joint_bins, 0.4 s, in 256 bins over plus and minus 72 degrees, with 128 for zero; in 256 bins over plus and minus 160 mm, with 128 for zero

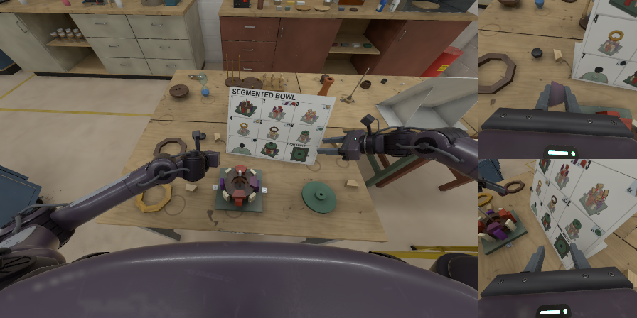R joints 58 89 -75 103 -32 27 -122, 508 -326 162, 45 64 -63, 82 -58 0, 51. L joints 29 48 -55 122 -27 -67 -89, 509 120 109, 72 -4 -69, -6 -100 0, 26. Torso joints 744. Base. Head 0 56. Camera 125 -1 643, 56 0 -83, 0 -100 0

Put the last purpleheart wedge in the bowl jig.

125 123 130 104 135 133 132 118 141 125 98 142 142 106 135 1 128 128 128 128 128 128
